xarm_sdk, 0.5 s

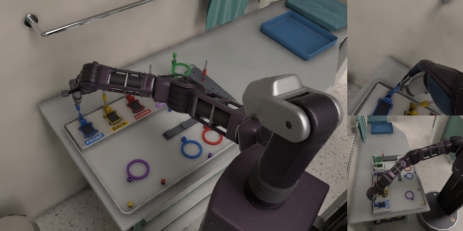R 702 -116 891, 5 13 -99, 93 -36 0, 0, tips 12 33 104, 13 47 105, 5 36 59, -8 35 52, -18 33 48. Base. Camera 49 306 1684, 35 -55 -76, -80 -60 7
arm.set_servo_cartesian([701.7, -116.1, 891.0, -179.9, -8.1, 68.8])
arm.set_gripper_position(0)
arm.move_thumb(12.2, 32.7, 104.4)
arm.move_index(13.5, 47.4, 105.0)
arm.move_middle(5.4, 36.5, 59.1)
arm.move_ring(-8.1, 34.5, 52.4)
arm.move_little(-18.2, 32.9, 47.6)
base.move(0.0, 0.0, 0.0)

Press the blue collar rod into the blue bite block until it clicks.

arm.set_servo_cartesian([701.5, -116.8, 885.9, -179.9, -8.1, 68.8])
arm.set_gripper_position(1)
arm.move_thumb(12.8, 35.4, 103.7)
arm.move_index(13.4, 45.5, 104.5)
arm.move_middle(5.3, 36.4, 58.9)
arm.move_ring(-8.1, 34.1, 52.7)
arm.move_little(-18.0, 32.9, 47.6)
base.move(0.0, -0.1, 0.0)
